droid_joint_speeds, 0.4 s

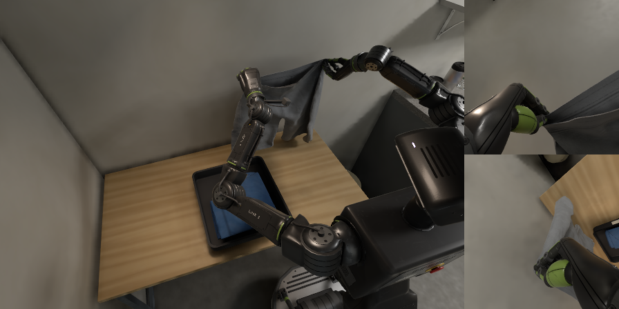R joints 106 34 -78 77 70 -67 -147, 702 -173 504, 97 23 2, 2 0 -100, 0, tips 14 46 123, 22 51 126, 4 51 127, -12 47 122, -27 48 109. L joints 71 34 -43 94 8 -48 48, 699 181 501, 87 -9 -48, -48 4 -88, 0, tips 12 -43 123, 21 -48 125, 4 -51 127, -12 -47 122, -27 -49 109. Torso joints 453. Base. Camera -120 467 1029, 64 -15 -75, -28 -96 -4

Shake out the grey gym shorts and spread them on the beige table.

[-0.15, 0.06, -0.06, 0.17, -0.14, 0.08, 0.16, 1.00, 0.000, 0.000, 0.000, 0.000, 0.000, 0.000, 0.000, 0.000, 0.000, 0.000, 0.000, 0.000, 0.000, 0.000, 0.000, -0.24, 0.03, 0.01, 0.08, -0.22, 0.09, 0.14, 1.00, 0.000, 0.000, 0.000, 0.000, 0.000, 0.000, 0.000, 0.000, 0.000, 0.000, 0.000, 0.000, 0.000, 0.000, 0.000, 0.001, 0.000, 0.000, 0.000]
